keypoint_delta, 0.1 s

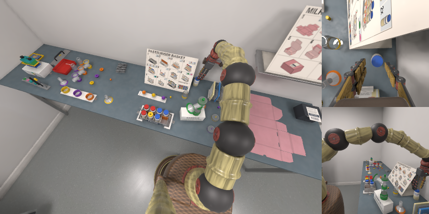R 333 760 703, -17 98 5, 28 0 96, 52. Base. Camera 895, 0 88 47, 100 0 0

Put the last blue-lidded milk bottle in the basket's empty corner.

R499507502 B500500500
